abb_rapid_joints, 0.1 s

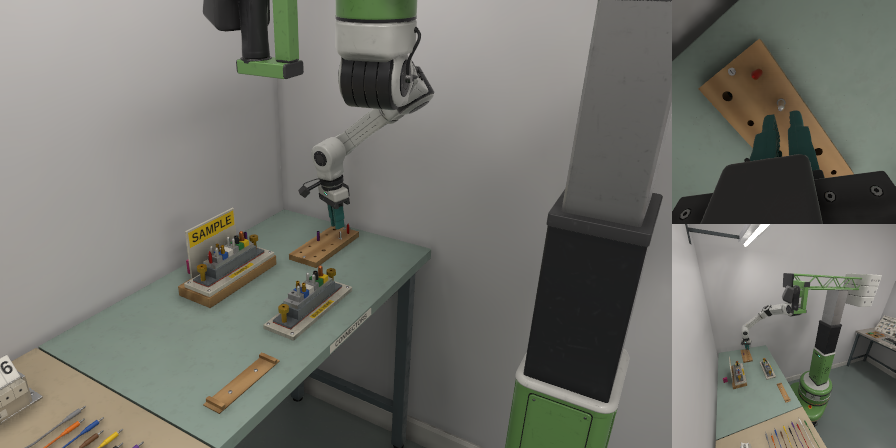R joints 80 78 -127 66 -96 54 -70, 659 -399 875, -6 -12 -99, -90 44 0, 13. Torso joints 608. Base. Camera -170 939 1614, 48 -77 -43, -85 -53 -1
MoveAbsJ [80.4,77.7,-126.8,65.8,-95.7,54.1,-70.0], vmax, fine, tool0;
g_MoveTo 13.4;
Set_torso [608.4];
Set_base [0.0,0.0,0.0];

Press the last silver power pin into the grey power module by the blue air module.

MoveAbsJ [79.9,77.4,-126.7,64.7,-95.6,54.2,-70.2], vmax, fine, tool0;
Set_base [0.1,0.0,0.0];
